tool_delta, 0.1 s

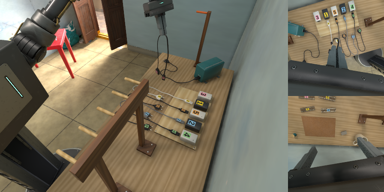R -170 292 -59, 0 100 0, 21 0 98, 110. L 70 316 670, 22 94 -26, -84 4 -54, 3. Camera 688, -2 72 69, 100 3 0

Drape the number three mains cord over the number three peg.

R500501500500500500500 L514566497495501515497
